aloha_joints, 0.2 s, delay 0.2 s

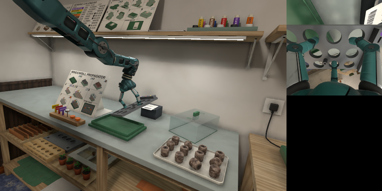R joints 5 55 28 9 -98 51, 625 -85 135, 14 -39 -91, 57 -72 40, 90, tips 0 -54 153, 45 26 152, -46 27 152. Torso joints 815. Base. Camera -162 -598 421, 84 49 -24, 51 -85 7
[0.084, 0.956, 0.487, 0.149, -1.717, 0.889, 0.61, 0.000, -0.054, 0.153, 0.045, 0.026, 0.152, -0.046, 0.027, 0.152, 0.815, 0.000, 0.000, 0.000]

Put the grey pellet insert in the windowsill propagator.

[0.061, 0.979, 0.436, 0.038, -1.800, 0.612, 0.51, 0.000, -0.044, 0.152, 0.018, 0.019, 0.147, -0.019, 0.017, 0.147, 0.815, 0.000, 0.000, 0.000]
